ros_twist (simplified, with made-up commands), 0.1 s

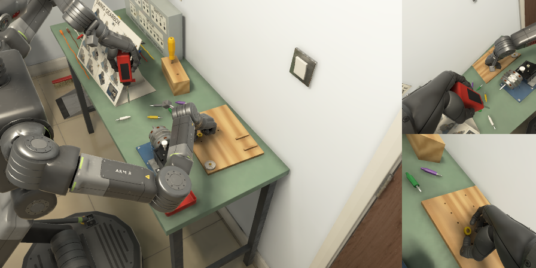R 568 -54 10, 0 0 -100, 94 35 0, 18, tips 17 24 106, 17 70 107, 6 44 74, -10 40 66, -21 39 59. L 369 110 285, 0 0 -100, -98 19 0, 35, tips 6 -20 123, 22 -69 125, 5 -71 126, -13 -71 122, -27 -67 109. Base. Camera 77 -841 992, 37 59 -72, 86 -51 3

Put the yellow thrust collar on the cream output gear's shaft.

right_twist: {linear: {x: 0.001, y: -0.004, z: -0.010}, angular: {x: 0.00, y: 0.00, z: 0.00}}
right_gripper: {position: 0.018}
right_thumb: {thumb_x: 0.000, thumb_y: 0.000, thumb_z: 0.000}
right_index: {index_x: 0.000, index_y: 0.000, index_z: 0.000}
right_middle: {middle_x: 0.000, middle_y: 0.000, middle_z: 0.000}
right_ring: {ring_x: 0.000, ring_y: 0.000, ring_z: 0.000}
right_little: {little_x: 0.000, little_y: 0.000, little_z: 0.000}
left_twist: {linear: {x: 0.000, y: 0.000, z: 0.000}, angular: {x: 0.00, y: 0.00, z: 0.00}}
left_gripper: {position: 0.020}
left_thumb: {thumb_x: 0.000, thumb_y: 0.000, thumb_z: 0.000}
left_index: {index_x: 0.000, index_y: 0.000, index_z: 0.000}
left_middle: {middle_x: 0.000, middle_y: 0.000, middle_z: 0.000}
left_ring: {ring_x: 0.000, ring_y: 0.000, ring_z: 0.000}
left_little: {little_x: 0.000, little_y: 0.000, little_z: 0.000}
cmd_vel: {linear: {x: 0.000, y: 0.000}, angular: {z: 0.00}}
